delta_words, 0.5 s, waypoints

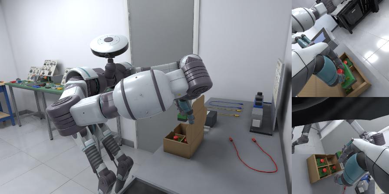R 164 282 703, 27 93 26, -20 -21 96, 43, tips 21 26 154, 30 89 154, 6 89 155. L 191 320 910, 10 99 -9, 65 0 76, 14, tips 21 -39 153, 30 -74 154, 6 -73 154. Base. Camera 1403, -1 26 97, 100 5 0

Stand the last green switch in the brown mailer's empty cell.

R right 0 open 1t500500500i500499500m500500500 L left 8 down 41 near 12 tipaway 0 close 14t502486496i499509497m500506498 B500500500
